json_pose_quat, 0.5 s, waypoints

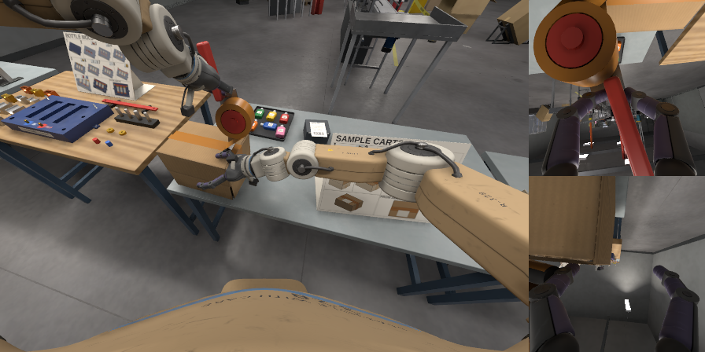R 452 170 206, 30 85 -44, -95 31 -5, 104, tips 0 -61 146, 0 60 147. L 566 125 401, 74 -13 -66, 24 97 9, 16, tips 0 16 146, 0 -17 144. Base. Head 0 52. Camera 92 -1 636, 61 0 -79, 0 -100 0
{"right": {"position": [0.452, 0.170, 0.206], "rotation": [0.439, -0.512, 0.678, 0.292], "gripper": 0.104, "thumb": [0.000, -0.061, 0.146], "index": [0.000, 0.060, 0.147]}, "left": {"position": [0.566, 0.125, 0.401], "rotation": [0.410, 0.130, 0.903, -0.011], "gripper": 0.016, "thumb": [0.000, 0.016, 0.146], "index": [0.000, -0.017, 0.144]}, "base": [0.000, 0.000, 0.000], "head": [-0.001, 0.908]}

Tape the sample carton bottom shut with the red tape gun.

{"right": {"position": [0.450, 0.169, 0.193], "rotation": [0.416, -0.506, 0.691, 0.304], "gripper": 0.089, "thumb": [0.000, -0.055, 0.147], "index": [0.000, 0.059, 0.147]}, "left": {"position": [0.579, 0.165, 0.390], "rotation": [0.399, 0.105, 0.908, -0.073], "gripper": 0.002, "thumb": [0.000, -0.014, 0.128], "index": [0.000, 0.024, 0.121]}, "head": [-0.004, 0.909]}
